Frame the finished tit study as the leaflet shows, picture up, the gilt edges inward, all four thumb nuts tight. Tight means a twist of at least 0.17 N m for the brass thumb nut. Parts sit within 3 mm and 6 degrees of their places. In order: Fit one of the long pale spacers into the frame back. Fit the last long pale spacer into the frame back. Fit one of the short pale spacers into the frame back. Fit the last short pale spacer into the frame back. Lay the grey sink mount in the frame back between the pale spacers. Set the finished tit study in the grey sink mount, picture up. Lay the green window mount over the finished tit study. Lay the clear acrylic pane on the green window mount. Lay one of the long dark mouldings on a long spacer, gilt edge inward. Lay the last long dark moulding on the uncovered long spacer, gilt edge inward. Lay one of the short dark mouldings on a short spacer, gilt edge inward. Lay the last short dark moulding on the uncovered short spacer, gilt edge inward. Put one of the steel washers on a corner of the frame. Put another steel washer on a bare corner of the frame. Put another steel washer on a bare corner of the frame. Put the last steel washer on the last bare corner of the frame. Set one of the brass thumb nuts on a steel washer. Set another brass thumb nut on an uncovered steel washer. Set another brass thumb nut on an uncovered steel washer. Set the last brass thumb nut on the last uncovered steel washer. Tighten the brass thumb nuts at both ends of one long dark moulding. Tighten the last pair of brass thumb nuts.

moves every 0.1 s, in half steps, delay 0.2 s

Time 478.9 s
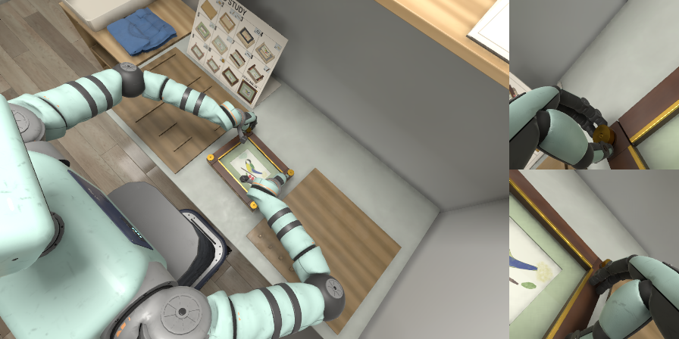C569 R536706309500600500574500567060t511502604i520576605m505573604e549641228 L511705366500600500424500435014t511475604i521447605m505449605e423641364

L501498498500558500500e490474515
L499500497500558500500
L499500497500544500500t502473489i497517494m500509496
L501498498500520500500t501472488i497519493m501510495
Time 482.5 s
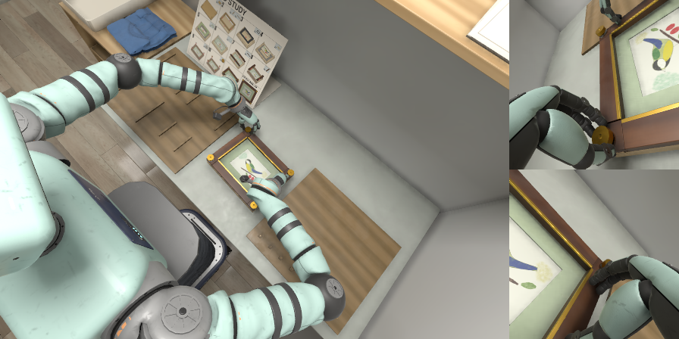C569 R536706309500600500574500567060t511502604i520576605m505573604e549640228 L511705366500600500401500516021t513478605i521444606m503445605e421634367

L499498497499446502500t500503500i499496499m502496500
L501498498499446502500t499495500i499506499m502503500
L500498500500458500500i500510500m501510500
L500498500501474498500t500494500i500510500m500508500
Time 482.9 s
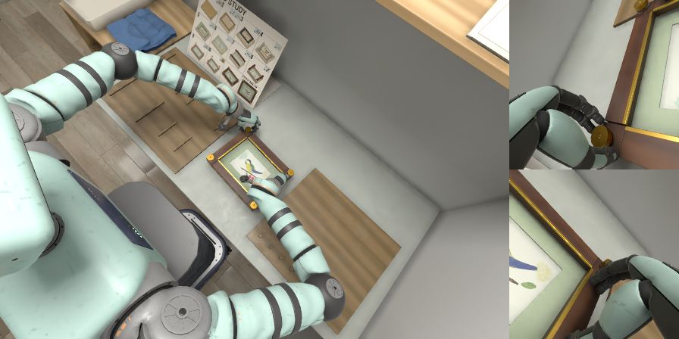C569 R536706309500600500574500567060t511503604i520576605m505573604e549640228 L511705365499600500403499476024t513479605i520443605m505442605e422631368

Lt500495500i500499500m500500499
L498500499500496500500t501493498i499502499m500504498
Lt502480493i498509497m499510496
L500498500t504470486i497516494m499517493
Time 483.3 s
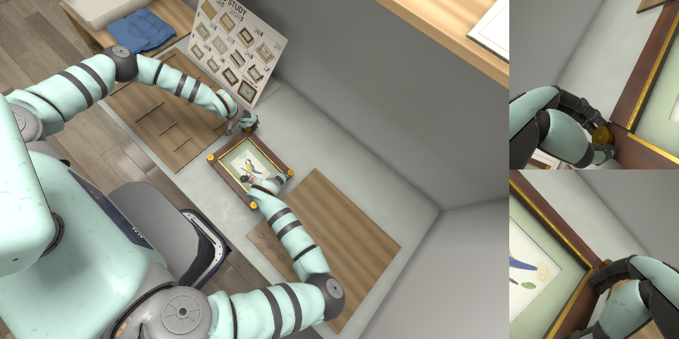C569 R536706309500600500574500567060t511503604i520576605m505573604e549640228 L511705365500600500405500468019t512476605i520445605m506444605e421632368

L500498500500504500500t504469484i497517493m499518491
L499498502500516500500t504469485i498517493m499518491
L499498502500528500500t504469485
L499498502500536500500
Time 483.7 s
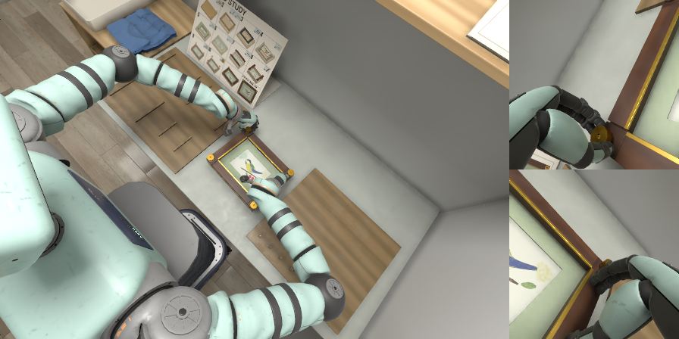C569 R536706309500600500574500567060t511502604i520576605m505573604e549640228 L511705365500600500403500476015t514474604i520447605m505446605e421632368

L499498502500538500500m500517492
L500496500500536500500
L500496500500536500500
L498498499500538500500t497468485m498515493
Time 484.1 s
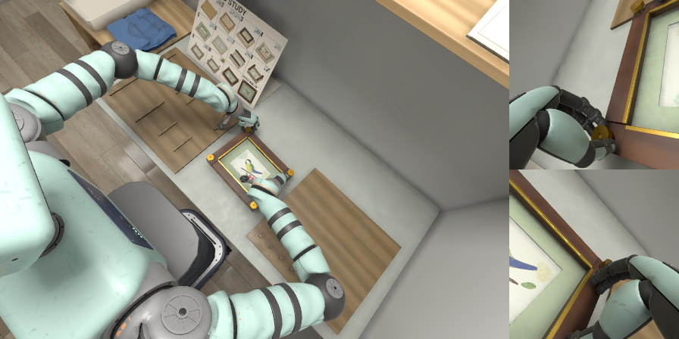C569 R536706309500600500574500567060t511502604i520576605m505573604e549640228 L511705366500600500400500500014t518474604i521447605m507447605e422629368

L499496497500538500500
L498496496500538500500
L498498499500538500500t493469485
L498498499500538500500
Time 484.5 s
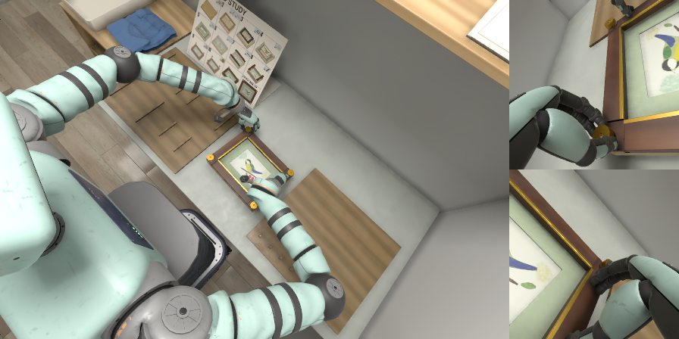C569 R536706309500600500574500567060t511502604i520576605m505573604e549640228 L511705366500600500404500527014t520474604i521447605m506448604e423634367

L499498497500536500500
L499498497500522500500
Lt492469484m499513494
hold
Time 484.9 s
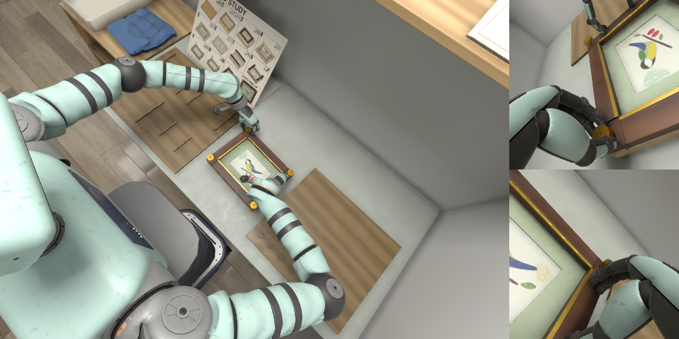C569 R536706309500600500574500567060t511502604i520576605m505573604e549640228 L511705366500600499413500549014t520474604i521447605m506448604e425638364

hold
L497496498501516498500t491469484
L497496498501532498500
L498498499502536501500
L500498500502532501500t490470485i496515494m500516492
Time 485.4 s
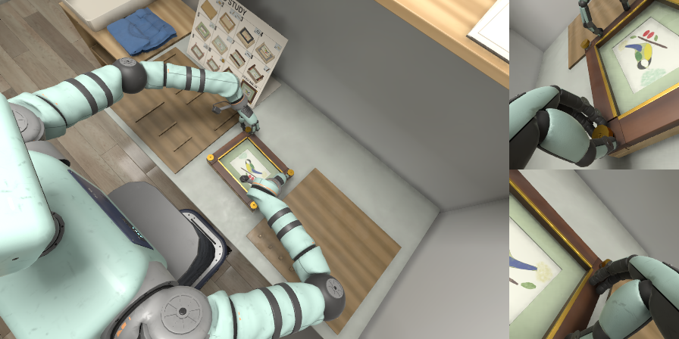C569 R536706309500600500574500567060t511502604i520576605m505573604e549640228 L511705365500600500419500558013t518473604i522448605m504447605e427639362

L500496500500520500500
hold
hold
L502498501t493476489i498511496m500513494
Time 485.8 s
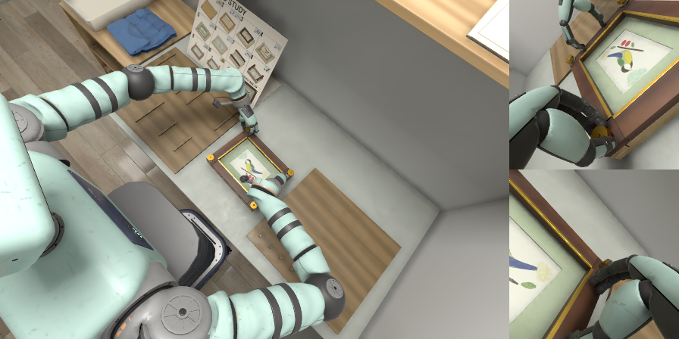C569 R536706309500600500574500567060t511502604i520576605m505573604e549640228 L511705365500600500428500570013t518473604i521448605m504447605e431640359

L502498501502498501500t496492498i499504499m500504499
L502496501502490501500t500501500i500499500m500499500
L502498501500482500500t500501500i500499500m500498500
R499510497 L501498503500468500500t499501500i500499500m500498500e474490521
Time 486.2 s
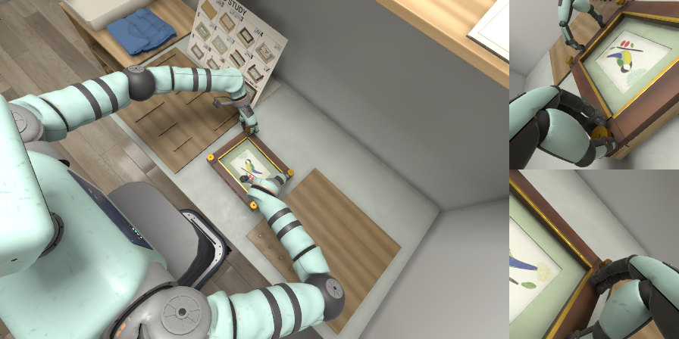C569 R536706309500600500574500567060t511503604i520576605m505574604e549640228 L511705365500600501426500567015t519475604i521447605m504446605e431639360

L501498503500452500500t499501500i499498500m500497500
L500498500500446500500t498505500i499496500m500495500
L498498499500448500500t493500500i499500500m501503500
L498498499498462499500t494500500i499500500
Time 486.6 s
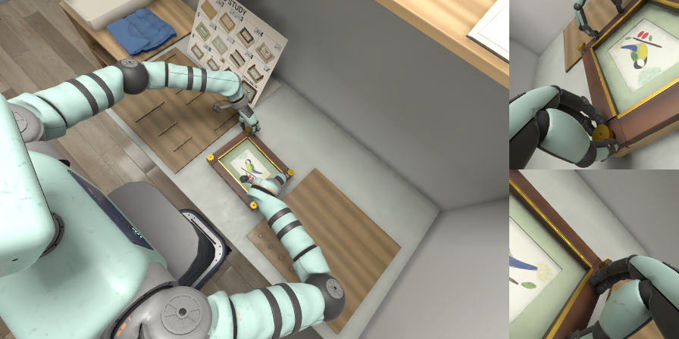C569 R536706309500600500574500567060t511503604i520576605m505573604e549640228 L511705366499600501411499545020t519477604i521444605m504444605e424636365

L499496497498476499500t496500500i499500500m501505500
L499498497500488500500t499499500i499500500m501501500
Lt501486496i499506498m500506497
Lt502474491i499512496m499512494
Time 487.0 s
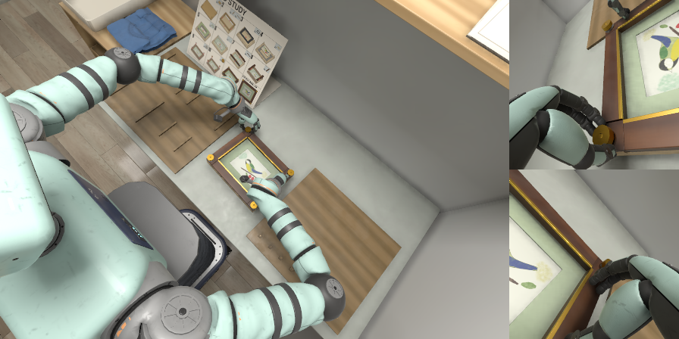C569 R536706309500600500574500567060t511503604i520576605m505573604e549640228 L511705366500600500402500521021t513479605i520443605m505445606e423632367

Lt502479493i499510497m499510495
L500496500t501479493m500511496
Lt501478492i498510497m500511495
L501496498500508500500
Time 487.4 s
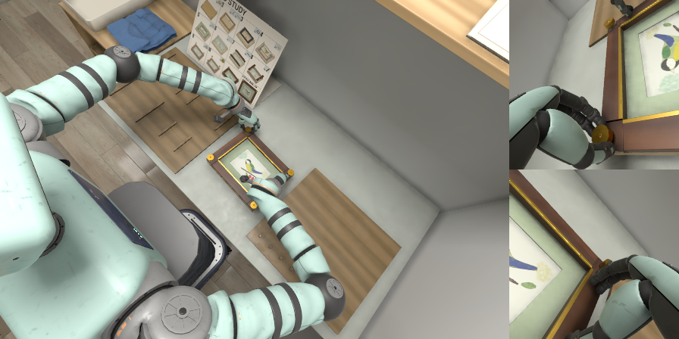C569 R536706309500600500574500567060t511503604i520576605m505573604e549640228 L511705366500600500402499521016t513475604i520445605m504447605e422632367

L501496498500522500500
L500496500500532500500
L500498500500534500500t501476490i499511496m501511495
L499498497500534500500t499478492i499511497m501510496
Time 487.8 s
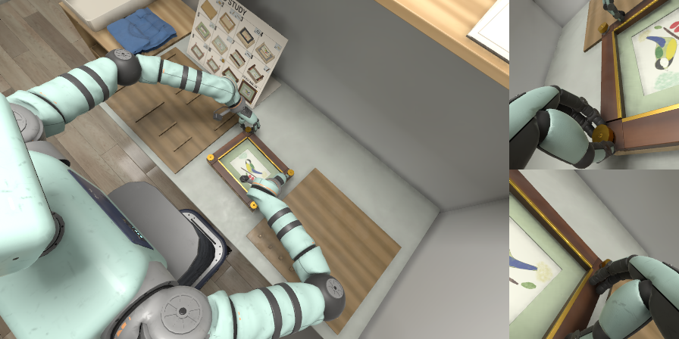C569 R536706309500600500574500567060t511503604i520576605m505573604e549640228 L511705366499600500407499537016t516475604i519445605m504447605e423635366

L499496497500536500500
L499496497500536500500t497477490m500511495
L499498497500534500500t496475488i498514495m500512494
L499498497500534500500t495472486i498516494m500513493
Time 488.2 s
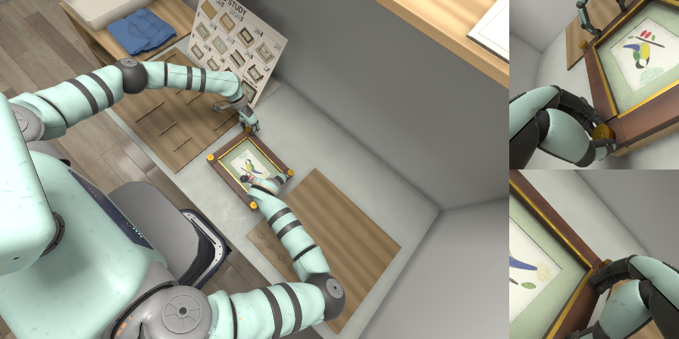C569 R536706309500600500574500567060t511502604i520576605m505573604e549640228 L511705366500600500418500558015t518474604i520445605m505448605e428639362

L499496497500536500500t494471486m500514494
L499496497502528501500m500513494
L499496497502514501500t491471486
hold
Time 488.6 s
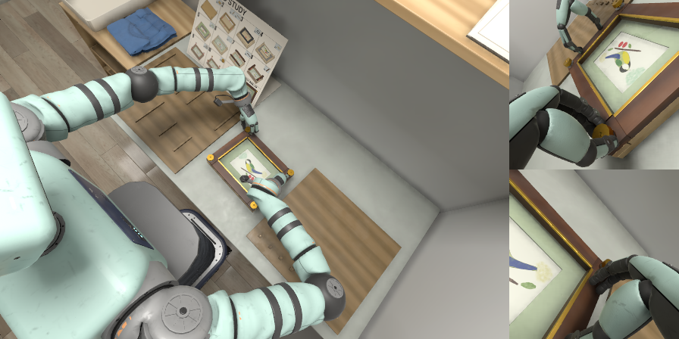C569 R536706309500600500574500567060t511502604i520576605m505573604e549640228 L512705366500600500434500575014t521474604i520445605m505449604e435639357

L497496498
Lt489470485
hold
Lt488470485m499511495
Le502512494
Lt487470485e502522487
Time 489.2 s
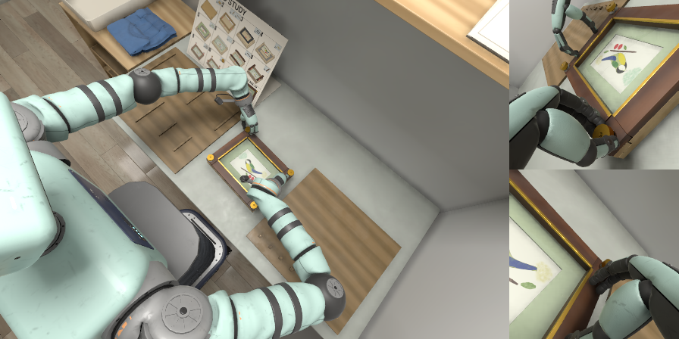C569 R536706309500600500574500567060t511502604i520576605m505573604e549640228 L512705366500600500435500576014t521474604i520446605m506449604e436639356

Le504524483
Le505522482
Lt488471485m500513494e509522479
Le512520479
